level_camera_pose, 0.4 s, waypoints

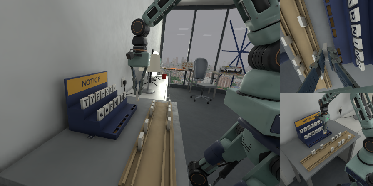R 0 162 597, 1 100 0, -97 1 23, 11. Base. Camera 312, 2 28 96, 100 -6 0
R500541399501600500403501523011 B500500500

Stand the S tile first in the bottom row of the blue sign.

R482545365501600499403501523000
